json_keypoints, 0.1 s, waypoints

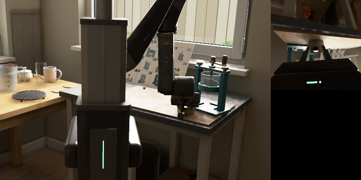R 183 -350 63, 76 -23 -60, 29 96 0, 40. Base. Camera -1136 -4 505, 96 -9 -27, -9 -100 3
{"arm": {"points": [91.1, -321.3, 135.4, 173.8, -378.0, 63.1, 191.3, -321.0, 62.9]}, "base": [0.0, 0.0, 0.000]}

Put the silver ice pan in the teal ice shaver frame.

{"arm": {"points": [91.8, -321.6, 136.5, 179.8, -359.0, 63.4, 185.6, -339.9, 63.3]}, "base": [0.0, -0.1, 0.000]}
